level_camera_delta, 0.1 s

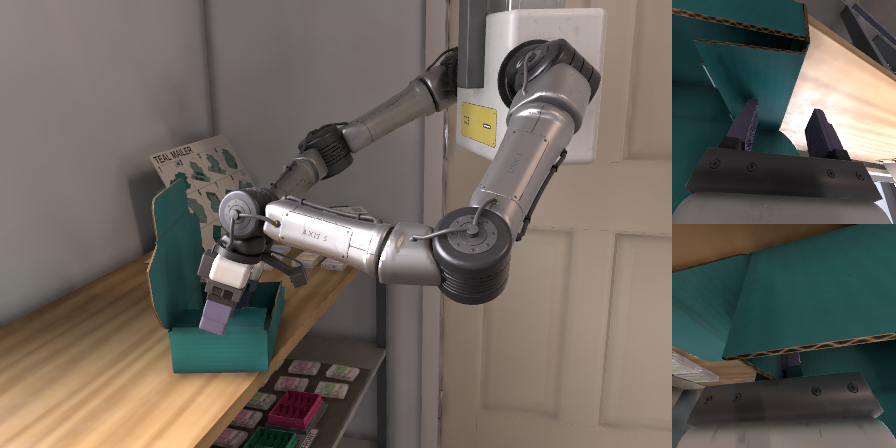R -198 456 1144, -31 95 1, -3 0 -100, 3. L -191 386 921, -35 94 0, -3 -1 -100, 60. Base. Camera 483, -1 26 97, 100 2 0

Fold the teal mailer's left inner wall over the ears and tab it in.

R502505500500500502498 L501522510500500500501
